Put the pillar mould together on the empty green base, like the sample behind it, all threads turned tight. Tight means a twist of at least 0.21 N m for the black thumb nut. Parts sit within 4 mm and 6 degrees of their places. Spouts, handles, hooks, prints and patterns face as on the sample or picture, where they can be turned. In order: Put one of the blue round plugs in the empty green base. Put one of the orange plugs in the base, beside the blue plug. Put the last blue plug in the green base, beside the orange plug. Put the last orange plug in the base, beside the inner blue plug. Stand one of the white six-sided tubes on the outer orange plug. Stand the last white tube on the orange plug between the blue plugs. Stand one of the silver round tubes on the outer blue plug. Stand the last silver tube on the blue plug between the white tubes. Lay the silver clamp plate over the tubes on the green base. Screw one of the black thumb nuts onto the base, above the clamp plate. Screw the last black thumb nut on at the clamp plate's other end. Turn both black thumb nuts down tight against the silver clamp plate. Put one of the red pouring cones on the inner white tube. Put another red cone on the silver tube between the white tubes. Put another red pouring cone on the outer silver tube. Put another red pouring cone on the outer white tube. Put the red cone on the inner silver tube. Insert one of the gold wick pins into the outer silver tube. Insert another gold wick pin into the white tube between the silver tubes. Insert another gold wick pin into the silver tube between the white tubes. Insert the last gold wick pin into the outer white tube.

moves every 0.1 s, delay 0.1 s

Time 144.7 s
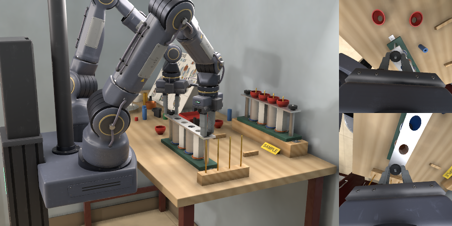C515 R530604582500600500571500570031e499503524 L501604646500600500595500468030e443494635

R499500500500557500500 L500500500500555500500
R499500500500557500500 L500500500500555500500
R499500500500557500500 L501500500500556500500e499502513
R499500500500557500500 L501500500500555500500
R500500500500556500500 L501500500500555500500
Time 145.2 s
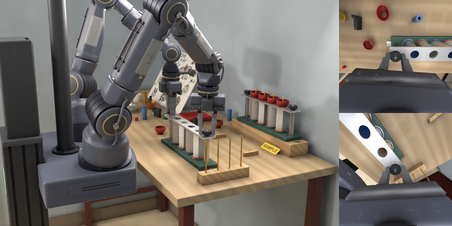C515 R529604582500600500597500475031e496500528 L501604646499600500523500403030e441494644

R500500500500557500500 L501500499500556499500
R500500500500557500500 L501500499499555499500
R500500500500558500500 L501500499499556500500
R500500500500557500500 L501500499499556500500
R500500500500556500500 L501500498499556500500
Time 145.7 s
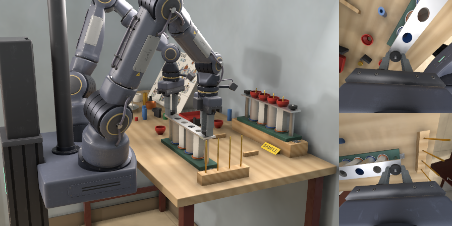C515 R529604582500600500518500402031e492498532 L501604647500600500423500436030e440496653

R500500500500557500500 L500500498500556500500
R500500499500557500500 L500500498500555500500
R500500499500557500500e497498506 L500500498499556500500e500503508
R500500499500557500500 L500500498499556500500
R500500499500557500500 L500500498500555500500
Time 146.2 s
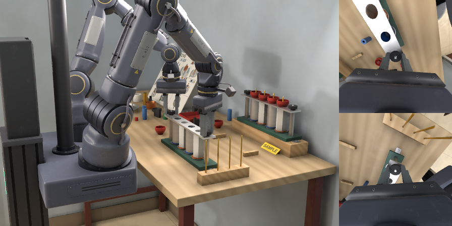C515 R529604582500600500424500435031e489496536 L501604647500600500405500532030e440498658

R500500499500556500500 L499500498500553500500
R500500499499557500500 L499500498500541500500
R500500499499554500500 L499500498500524500500
R500500499500541500500 L499500499500511500500
R500500499500525500510 L499500499500504500510
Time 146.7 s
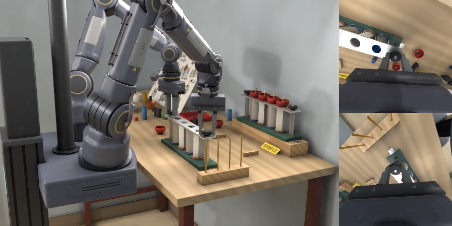C515 R529604582500600500402500518031e486495540 L501604647500600500441500580030e440499661

R500500499500511500509 L499500499500500500509
hold
hold
R499499499500500500500
hold
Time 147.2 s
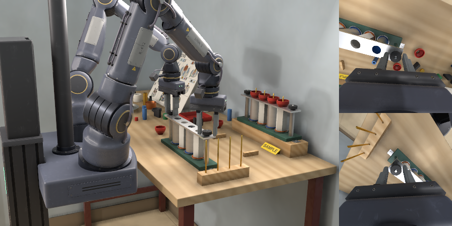C515 R530604582500600500406500533041e485495541 L501604646500600500441500581039e440499662

hold
hold
L499499499
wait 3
R499500500500486500500 L499500500500487500500
R499500500500471500500 L499500500500472500500
R499499499500457500500 L499499500500458500500
